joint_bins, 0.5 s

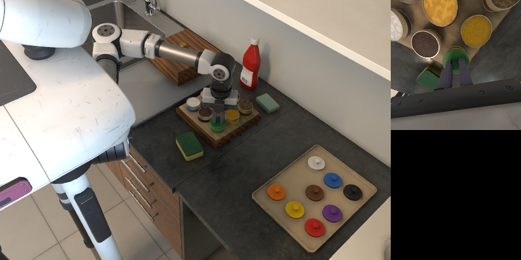R joints -63 98 90 123 83 86 76, 641 10 82, 0 0 -100, 70 -71 0, 14. Torso joints 636. Base. Camera 52 -574 951, 43 51 -75, 77 -63 1

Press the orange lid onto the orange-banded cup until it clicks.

128 128 128 128 128 128 128 79 128 128 128 128
